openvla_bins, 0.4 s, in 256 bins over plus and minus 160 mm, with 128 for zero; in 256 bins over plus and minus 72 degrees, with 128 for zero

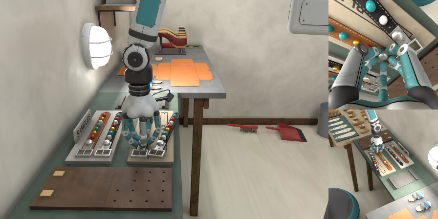R -67 91 827, 1 92 40, -42 36 -83, 26, tips 0 -21 146, 20 -7 147, 13 17 147, -12 17 147, -20 -7 147. Base. Camera 437, -1 -92 -40

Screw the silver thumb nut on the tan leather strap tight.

128 129 128 127 82 108 42 128 128 128 128 128 128 128 128 128 128 128 128 128 128 128 128 128 128
